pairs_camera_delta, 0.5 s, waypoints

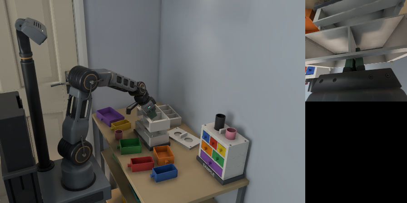R 0 72 1522, 42 73 54, -39 -39 83, 4. Base. Camera 870, 2 -91 -42

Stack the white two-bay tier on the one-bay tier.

position x=-5 y=+7 z=+17 rotation rx=+0.3 ry=-3.5 rz=-1.6 grip=+1 | base forward=+0 left=+0 turn_left=+0.0
